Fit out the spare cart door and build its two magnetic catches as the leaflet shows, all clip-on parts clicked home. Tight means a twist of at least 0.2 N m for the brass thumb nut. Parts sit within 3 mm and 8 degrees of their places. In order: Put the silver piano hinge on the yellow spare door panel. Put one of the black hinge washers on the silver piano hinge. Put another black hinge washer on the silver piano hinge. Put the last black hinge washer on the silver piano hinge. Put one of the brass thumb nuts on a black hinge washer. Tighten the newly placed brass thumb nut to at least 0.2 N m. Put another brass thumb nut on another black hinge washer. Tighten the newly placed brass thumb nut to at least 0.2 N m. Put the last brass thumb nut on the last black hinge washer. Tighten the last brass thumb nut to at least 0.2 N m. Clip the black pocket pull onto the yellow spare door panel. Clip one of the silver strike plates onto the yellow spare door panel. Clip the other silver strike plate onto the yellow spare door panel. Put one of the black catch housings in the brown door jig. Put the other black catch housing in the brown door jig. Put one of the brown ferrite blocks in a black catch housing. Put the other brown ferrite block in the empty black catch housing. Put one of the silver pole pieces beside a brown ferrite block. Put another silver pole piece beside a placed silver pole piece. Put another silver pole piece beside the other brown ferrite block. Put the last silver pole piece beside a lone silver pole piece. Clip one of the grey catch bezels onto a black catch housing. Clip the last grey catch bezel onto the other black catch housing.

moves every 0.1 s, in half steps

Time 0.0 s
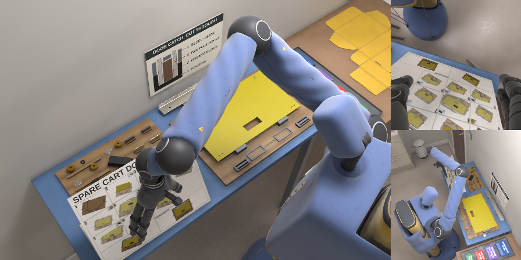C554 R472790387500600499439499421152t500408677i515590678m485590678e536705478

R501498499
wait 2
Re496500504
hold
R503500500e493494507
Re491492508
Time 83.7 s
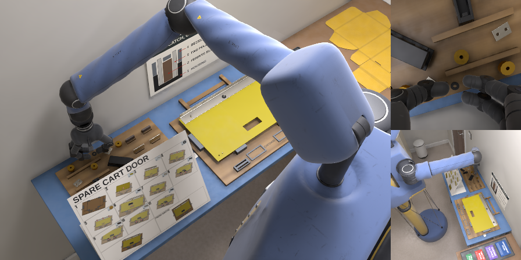C554 R403843472497600501403498475020t500478659i515520660m485520660e494696491

R500498500501510499500
hold
R501498499
hold
hold
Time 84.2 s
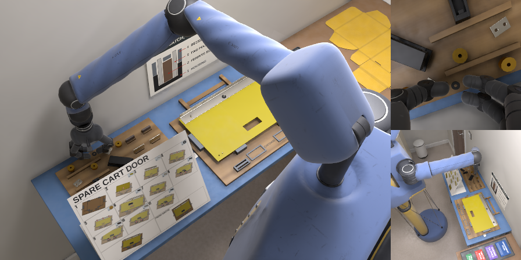C554 R403844472498600502402499479020t500478659i515520660m485520660e493697491

hold
R500506497
R500514497
R501518499
R501514499501500499500
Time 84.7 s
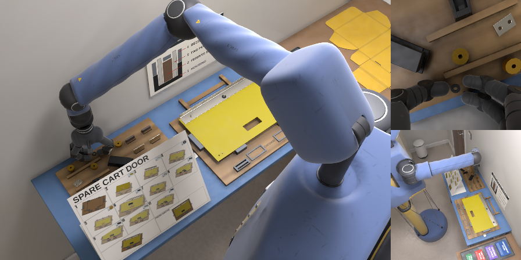C554 R403847472499600502402499479020t500478659i515520660m485520660e493699490

R501510499
R500506497
R500504497
hold
Ri500501501
hold
Ri500502501
R503500497m500501500
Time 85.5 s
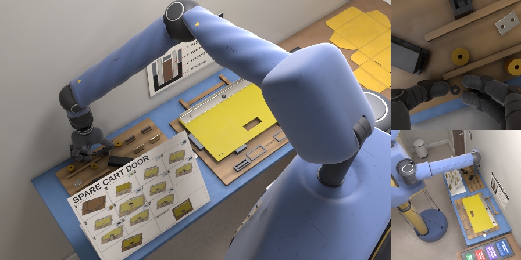C554 R402848472499600502402499479019t500478658i515520659m485520660e492701489

Ri500502502
Ri500502502
Rt500500501
hold
R500500497
Rt500504500i500497501m500496500
Rt500505500i500496501m500495500
Ri500496500
R503500497t500503500i500495500m500495500
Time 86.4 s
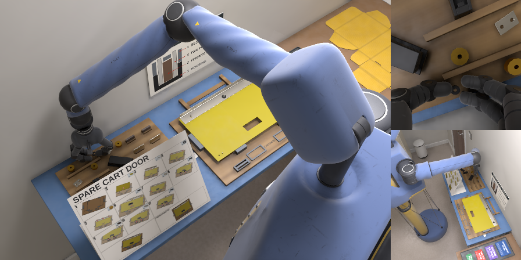C554 R402848472499600502402499479012t500483658i515517660m485517660e492701489

Rt500503500m500495500
Ri500496501m500495500
Rt500498500i500496501m500500499
Ri500495500m500500499
Ri500495500
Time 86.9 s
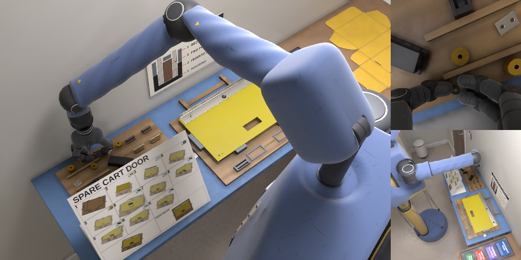C554 R402848472499600502402499479008t500483659i515511660m485515660e492701490

Rt500501500i500499500
Rt500503500m500498500
Rt500504499i500500499m500497499
R500498497
R500490497m500496499
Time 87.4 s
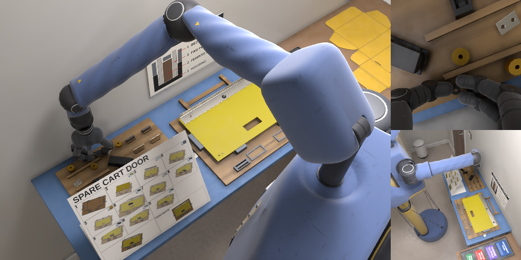C554 R402848473499600502402499479006t500484658i515509659m485516660e492701490

R500478497i500499500e496488498
R501468499m500496498e503480503
R501466499e500486503
R502480496e499492499
hold
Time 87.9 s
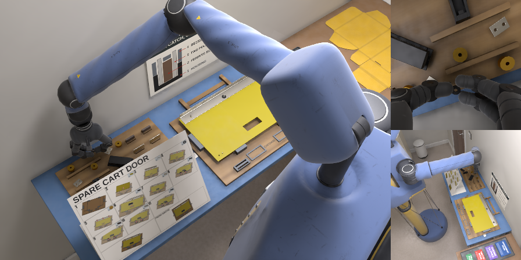C554 R403842472499600502402499479005t500484659i515508659m485515661e493696491

hold
hold
R501480499
R508460500500498500500
R529450511500496500500
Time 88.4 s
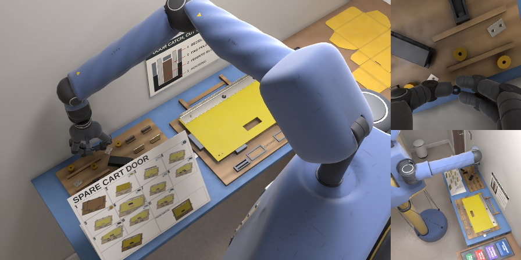C554 R403838473499600503402499478005t500484659i515508659m485515661e494693492

R555454523500492500500
R581468540500488500500e565468552
R598488546499486499500e572476553
R604498549499486499500e579482552
R604498549499486499500e585488550
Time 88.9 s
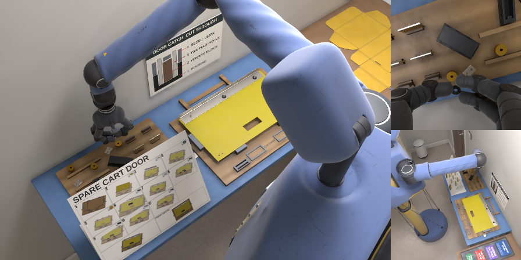C554 R425832484498600503405499468005t500484659i515508659m485515661e513684506

R605498548499484499500e588486547
R602496548499484499500e586484541
R604498547499486499500e587490537
R604496547500486500500e594488536
R605498548500486500500e596490532
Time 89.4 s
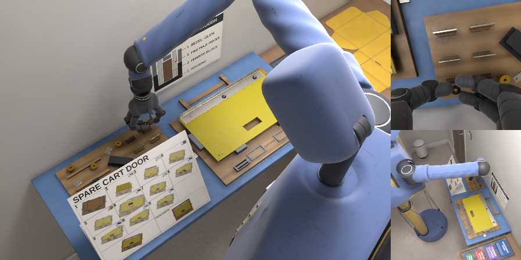C554 R451833497498600502410499456005t500484659i515508659m485515661e540679518

R604496549499486499500e591488526
R604498547499484499500e589492522
R602496548501484499500e599496521
R593498543501488499500e605526518
R577498535499490499500
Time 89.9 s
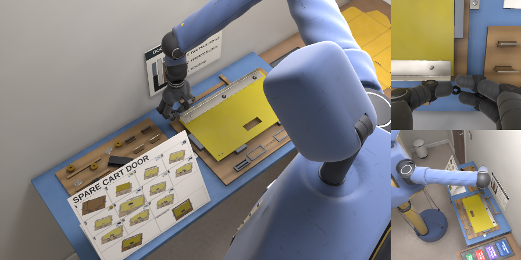C554 R482832513497600502418499442005t500484659i515508659m485515661e569678525

R554506524499492499500
R528512513
R510508502
R501500499501500499500
Re541558504
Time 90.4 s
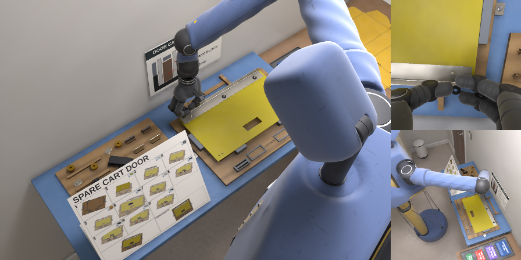C554 R490835517498600501421499439005t500484659i515508659m485515661e576680526

Re542560502
hold
Re542560502
hold
hold
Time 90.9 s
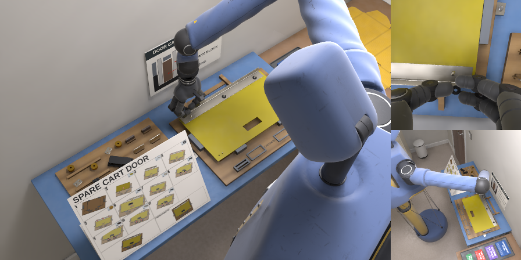C554 R490835517498600501421499439005t500484659i515508659m485515661e576680526

R511498488
R521502481e541534504
R523510484
R521518487
R508516490e530546500
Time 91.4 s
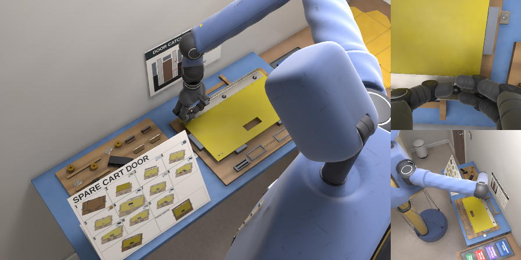C554 R495838514498600501421499439005t500484659i515508659m485515661e582685526

R502514496e530550500
R501512499e518534500
R500506497501498501500e510520499
R500502497e507514499
hold
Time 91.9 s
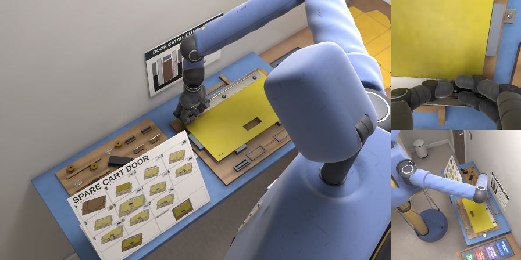C554 R495841514497600502421499439005t500484659i515508659m485515660e586693526

R500498497
hold
R500498497
R500504497
R500510497
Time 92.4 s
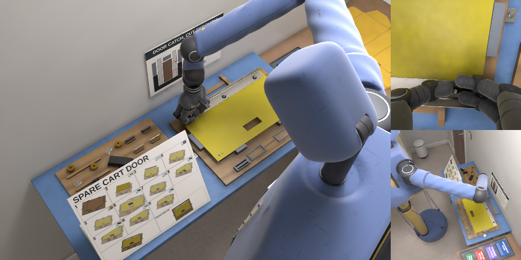C554 R495842514497600502421499439005t500484659i515508659m485515660e586694526

R500508497
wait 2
Rt500501500m500498499
Rt500500501m500499500
Rt500498500i500502500m500502500
Rt500497500i500503500m500503500
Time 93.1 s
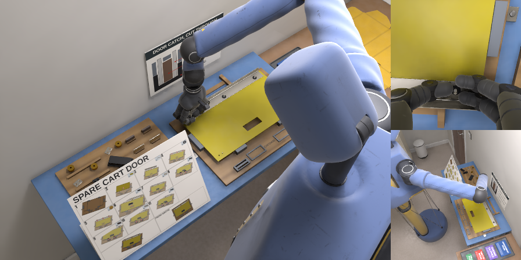C554 R495842514497600502421499439006t500484658i515508659m485516660e586695526

Rt500495500i500505500m500505500
Rt500490502i500512501m500509501
Rt500488503i500513501m500512501
Rt500488503i500511501m500511501
Rt500490502m500509500
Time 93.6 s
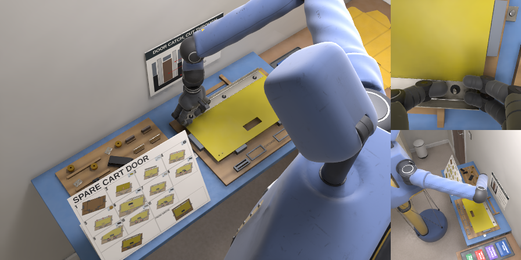C554 R495842514497600502421499439028t500474658i515522660m485526660e586695526

R503500497
Rt500495501
Rt500497501m500499500
R503492497499500499500t500503500m500496500
R503478497t500505500
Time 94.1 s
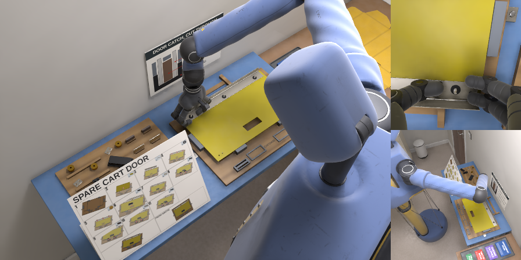C554 R495842514498600501421499439036t500469659i515524660m485530660e586694526

R492462494499502499500m500495500
R478452488499506496500i500498500m500499500
R452458473499514496500t500505497i500495498m500496498e449484500
R419478460499524499500t500500499i500499500m500499500e419500497
R398494452500528500500t500504499i500497499m500495499e398512492
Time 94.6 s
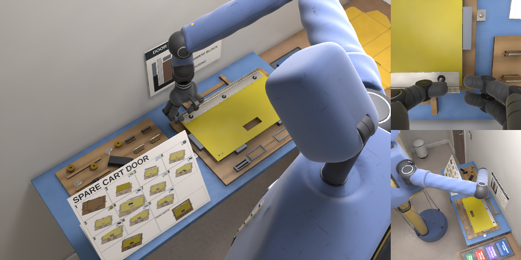C554 R484833509499600500415499448025t500476657i515521659m485525659e576691526

R394498448501530499500t500498502i500503501m500500501
R394496448501530499500i500503501
R397498448500530500500
R395496449501530501500e405520475
R397498448501530501500e400518469
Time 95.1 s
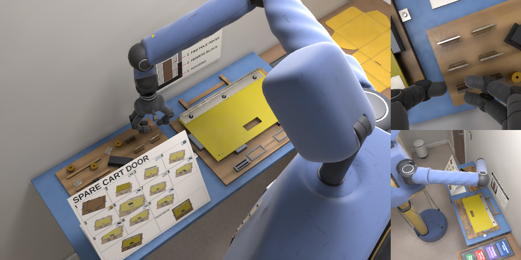C554 R455833495500600500403500475028t500474658i515524660m485524660e547696520

R395496446501530501500e401520465
R395496446501530501500e406522461
R405506454501526501500
R420522462501522501500
R448532472501516501500
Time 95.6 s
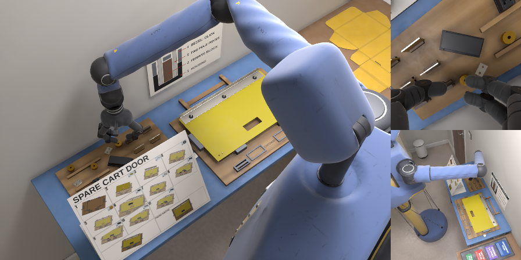C554 R428836482501600500400501501028t500474659i515524660m485524660e521703509

R477532486
R496524496
R501508499
hold
hold
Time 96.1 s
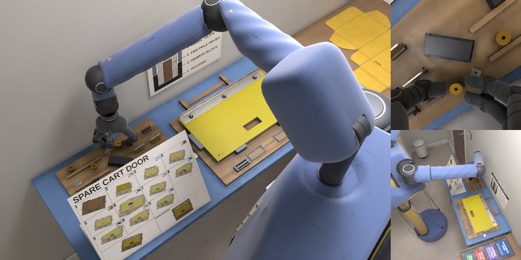C554 R424841480500600500400500504028t500474659i515524660m485524660e518707507

R500498497
R499504501
R498514507
R500520508
R500518503e492510494
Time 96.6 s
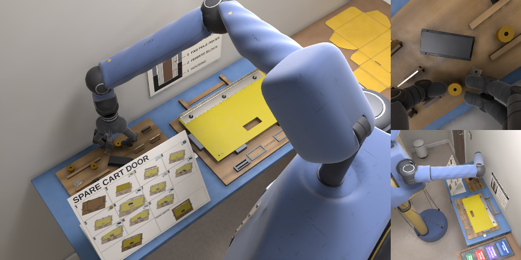C554 R424844482500600500400500504028t500474659i515524660m485524660e518709506

R501512499
hold
hold
hold
hold
Rt500505500i500496500m500496500
